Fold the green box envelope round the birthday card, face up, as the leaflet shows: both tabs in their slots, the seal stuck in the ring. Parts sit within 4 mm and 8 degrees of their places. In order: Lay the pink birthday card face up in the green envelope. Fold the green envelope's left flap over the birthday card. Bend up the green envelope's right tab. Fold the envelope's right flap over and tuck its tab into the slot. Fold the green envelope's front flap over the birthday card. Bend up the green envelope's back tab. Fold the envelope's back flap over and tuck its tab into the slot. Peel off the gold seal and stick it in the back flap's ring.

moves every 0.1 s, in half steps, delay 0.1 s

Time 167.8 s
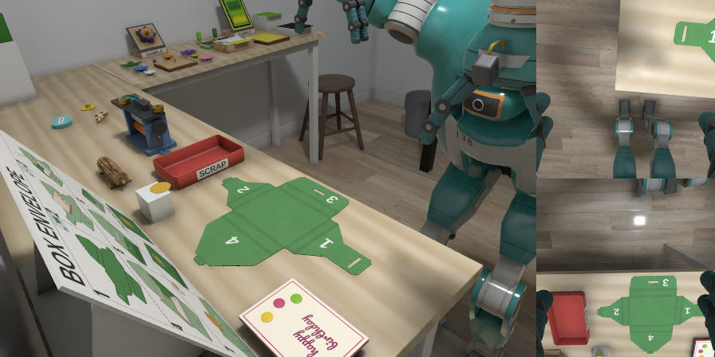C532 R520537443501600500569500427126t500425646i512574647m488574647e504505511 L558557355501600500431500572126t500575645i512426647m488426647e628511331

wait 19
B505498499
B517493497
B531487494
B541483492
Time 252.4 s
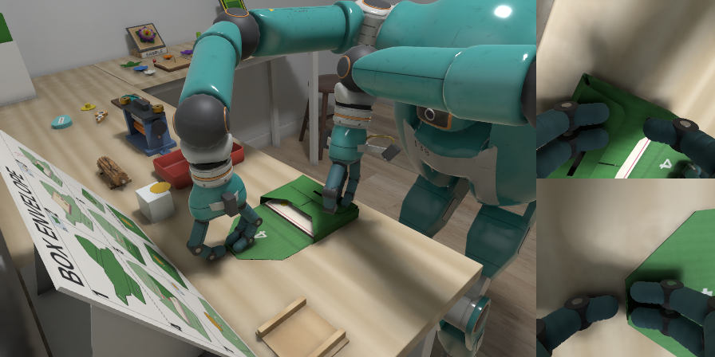C532 R473607369504600503578495562008t500486630i512511631m488511631e475537441 L518600386483595474462469413026t500523630i512479630m488479631e566533337

Rt500504500i500495500m500495500
Rt500505500i500496500m500496500 Li500493505
R500500498t500500499i500499499m500499499
R502490500495500505500t500501498i500498498m500498498e496484512
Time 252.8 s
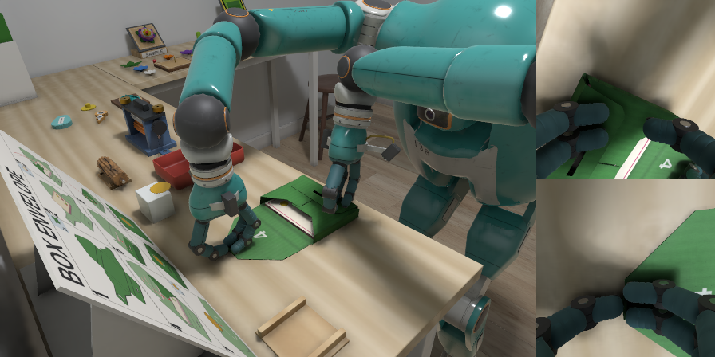C532 R473607369504600503578495562000t500490630i512506631m488507631e475537441 L518600386483595474462469413026t500523630i512479630m488479631e566533337

R504476503488500513500t500502497i500497498m500497498e491468525
R509460507485500518500i500498499e489458537
R515452512485500520500i500498499e491458539
R520450515483500520500t500503499e493456539
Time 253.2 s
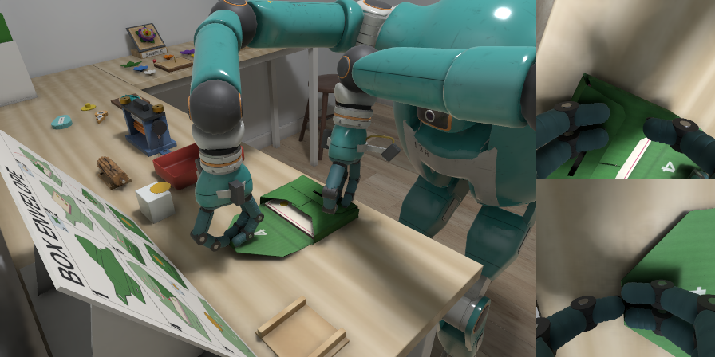C532 R474603370495600496578506562000t500490629i512505630m488506630e474531445 L518600386483595474462469413026t500523630i512479631m488479631e566533337

R528460520485500518500
R527470522490500511500 L499510496
R524478519495500505500 L499510496
R517490512
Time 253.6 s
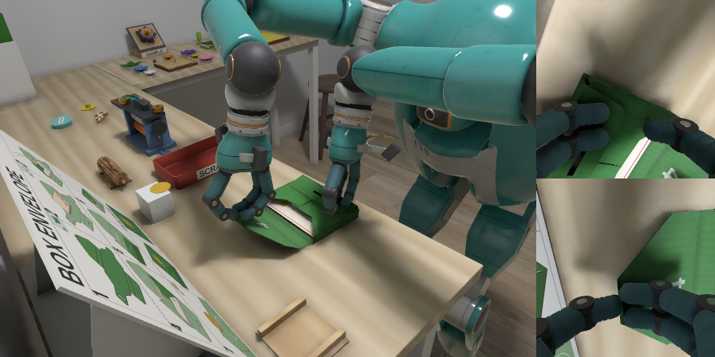C532 R478592374482597485576523560000t500489630i512504629m488506631e473523454 L518600385483595474462469413026t500523630i512479631m488479631e566533337

Rt500504498
Rt500501499m500499499
Rt500499500i500501500m500501500
Rt500498500i500502500m500502500
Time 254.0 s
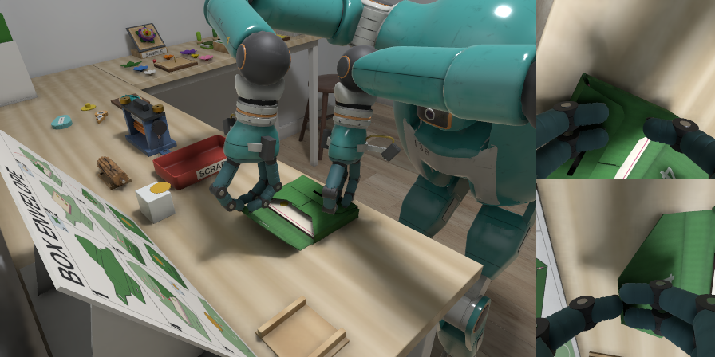C532 R480591375481597484576525560000t500489630i512504629m488506631e472522455 L518600385483595474462469413026t500523630i512479631m488479631e566533337

Rt500497500i500504500m500504500
Rt500496500i500505500m500505500
R498502498t500495500i500509501m500508500
Rt500497499i500508501
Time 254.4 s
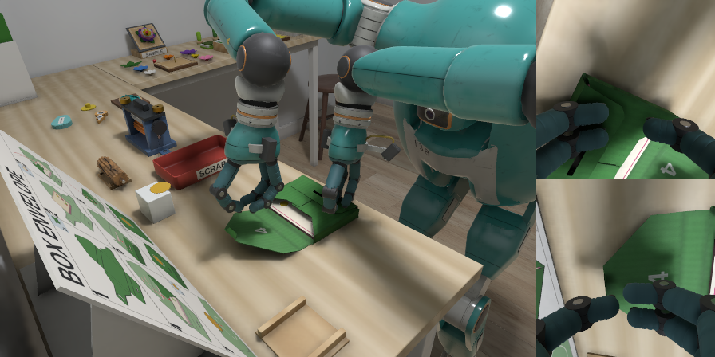C532 R481591375481597485576524560007t500485630i512508629m488510631e473522455 L518600385483595474462469413026t500523630i512479631m488479631e566533337

Ri500506501
hold
R496502499i500502500m500502500
R483512490507500491500t500495500i500506500m500506500
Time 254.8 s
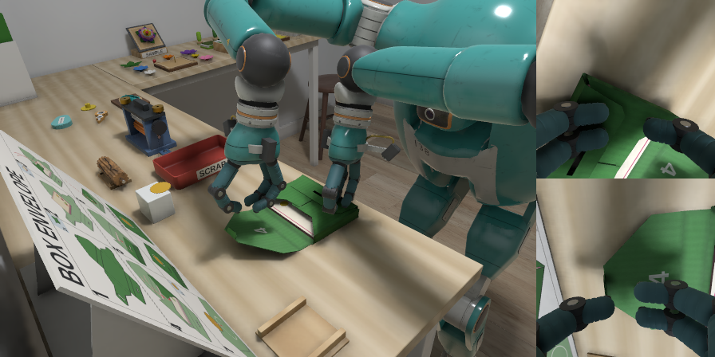C532 R481591375481597485576524560015t500483629i512515630m488515631e472522455 L518600385483595474462469413026t500523630i512479631m488479631e566533337

R469526476517500480500
R473540476522500473500
R482548485524500471500
R489544492524500471500
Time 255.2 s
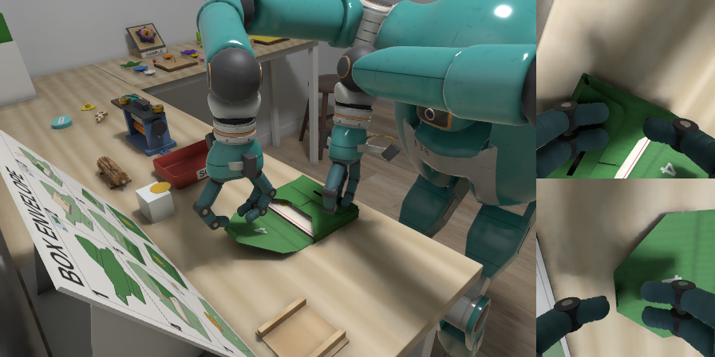C532 R476596372494600495578508562025t500478629i512520630m488521631e474527448 L518600385483595474462469413026t500523630i512479631m488479631e566533337

R493536493522500473500
R495528495522500473500
R498522500520500474500
R500512500512500483500e520518468
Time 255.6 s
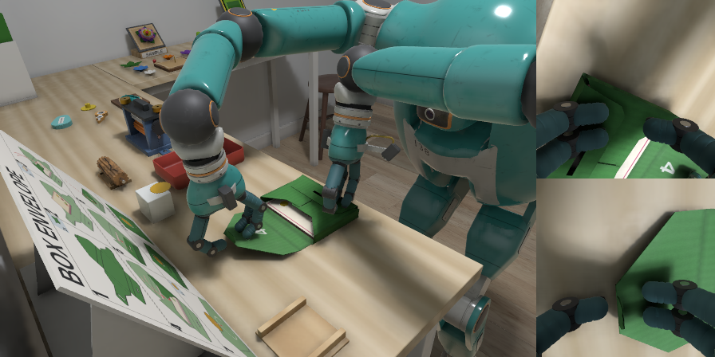C532 R475604371516598513577480561026t500478629i512521630m488521631e478537436 L518600385483595474462469413026t500523630i512479631m488479631e566533337

R500506500e510500489
hold
hold
hold
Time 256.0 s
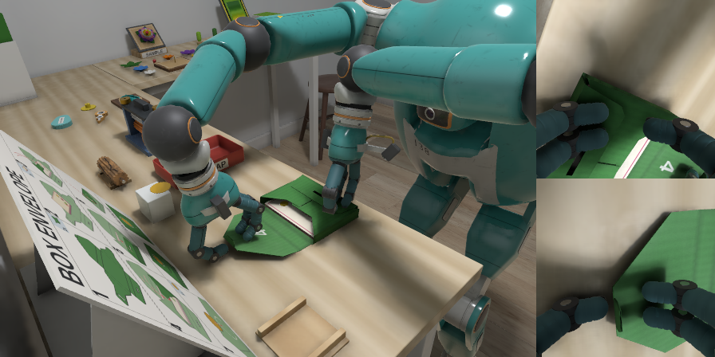C532 R476605371523596518575471560026t500478629i512521630m488521631e481539432 L518600385483595474462469413026t500523630i512479631m488479631e566532337

Li500493504
hold
R496502497
hold
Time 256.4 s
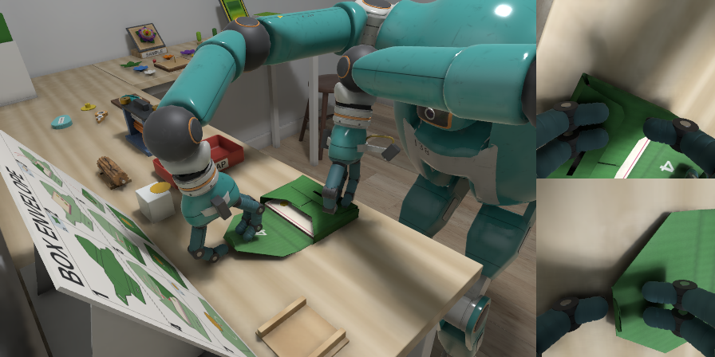C532 R475606371523596518575471560026t500478629i512521630m488521631e481539432 L518600385483595474462469413026t500523630i512479631m488479631e566532337

hold
R500500500
hold
L501512496
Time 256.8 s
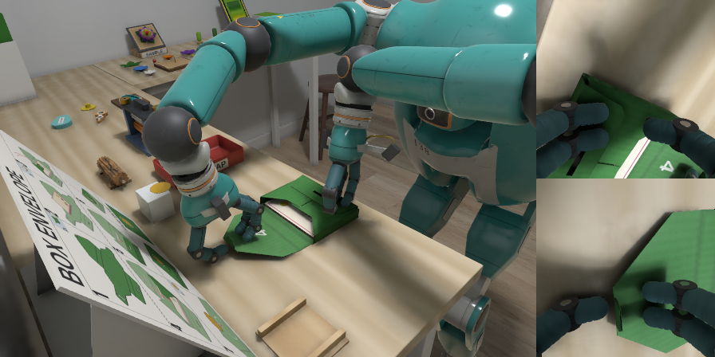C532 R475606371523596518575471560026t500478629i512521630m488521631e481540432 L518600385483595474462469413026t500523630i512479631m488479631e566532337

L505512493
L508510489
L510512487
L510512489
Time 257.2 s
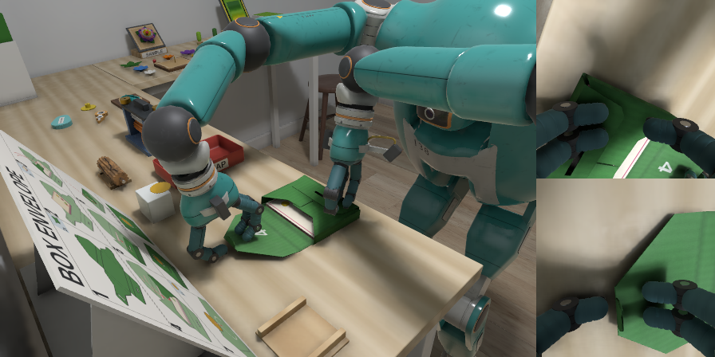C532 R475606371523596518575471560026t500478629i512521630m488521631e481539432 L518600385483595474462469413026t500523630i512479630m488479631e566532336

hold
L505512495
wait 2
R505500509503502496500
R510500517507504493500
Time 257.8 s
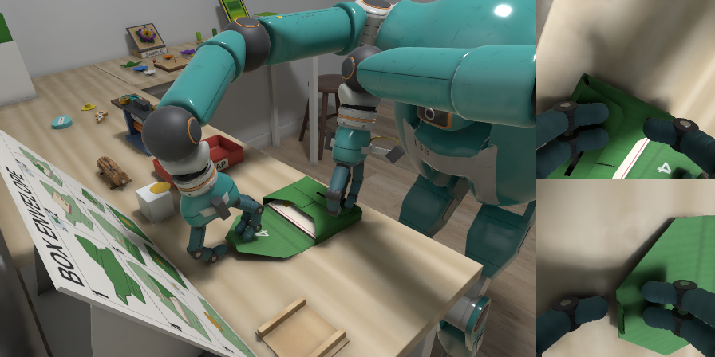C532 R475606371523596518575471560026t500478629i512521630m488521631e481539432 L519600384482595474462469413026t500523630i512479630m488479631e567532335

R514498518507504491500
R518496515507502491500
R520488517510500487500
R520478519512500487500t500505500i500496500m500496500
